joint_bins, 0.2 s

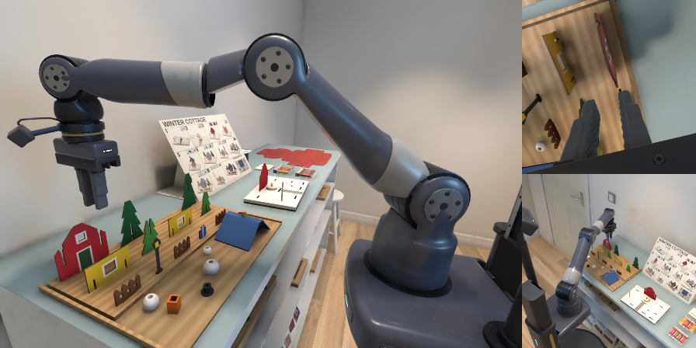R joints -16 59 30 0 91 113, 674 170 148, 0 -1 -100, 99 -12 1, 22. Torso joints 490. Base. Camera 244 523 356, 25 -92 -30, -96 -27 3

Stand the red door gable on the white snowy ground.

122 142 106 128 137 134 50 128 128 128 128
